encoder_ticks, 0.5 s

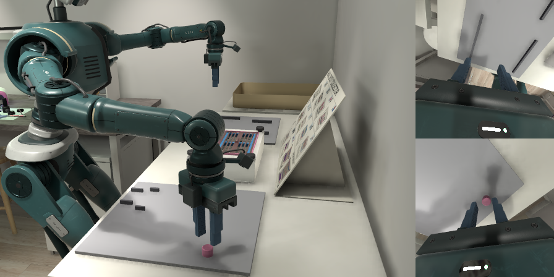R joints 73 61 -74 49 -96 85 -58, 497 -577 50, 1 1 -100, 70 -71 0, 33. L joints 93 58 -85 91 -88 98 -150, 490 337 172, 0 0 -100, -5 -100 0, 60. Torso joints 354. Base. Camera 534 -1227 462, -5 95 -32, 100 5 -2
2874,2747,1211,2608,954,3017,1389,33,3106,2709,1081,3082,1042,3161,341,60,354,0,0,2048

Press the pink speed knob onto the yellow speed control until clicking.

2868,2735,1209,2581,950,3007,1381,33,3106,2708,1081,3081,1042,3161,341,60,354,0,0,2048
